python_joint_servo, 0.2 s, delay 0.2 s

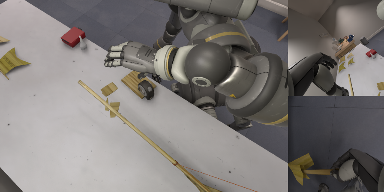R joints 45 23 -33 31 111 -46 12, 357 -210 233, -11 96 -26, 20 -24 -95, 0, tips 13 34 104, 18 42 105, 3 41 105, -10 38 102, -23 40 92. L joints 103 121 -15 129 141 -42 -11, 572 272 1092, 38 -26 -89, -74 50 -45, 66, tips 12 0 104, 18 -79 105, 4 -78 106, -11 -79 102, -23 -80 90. Torso joints 12. Camera 578 566 1466, -8 -48 -87, -99 14 1
right.servo_j([0.791, 0.410, -0.574, 0.543, 1.941, -0.802, 0.211])
right.gripper.move(0.000)
right.move_thumb(0.013, 0.034, 0.104)
right.move_index(0.018, 0.042, 0.105)
right.move_middle(0.003, 0.041, 0.105)
right.move_ring(-0.010, 0.038, 0.102)
right.move_little(-0.023, 0.040, 0.092)
left.servo_j([1.796, 2.112, -0.270, 2.244, 2.465, -0.735, -0.191])
left.gripper.move(0.066)
left.move_thumb(0.012, 0.000, 0.104)
left.move_index(0.018, -0.079, 0.105)
left.move_middle(0.004, -0.078, 0.106)
left.move_ring(-0.011, -0.079, 0.102)
left.move_little(-0.023, -0.080, 0.090)
torso.move(0.012)

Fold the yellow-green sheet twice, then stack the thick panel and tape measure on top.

right.servo_j([0.702, 0.492, -0.552, 0.678, 2.117, -0.987, 0.153])
right.move_thumb(0.016, 0.065, 0.085)
right.move_index(0.014, 0.018, 0.088)
right.move_middle(0.005, 0.026, 0.095)
left.servo_j([1.796, 2.112, -0.272, 2.245, 2.464, -0.734, -0.192])
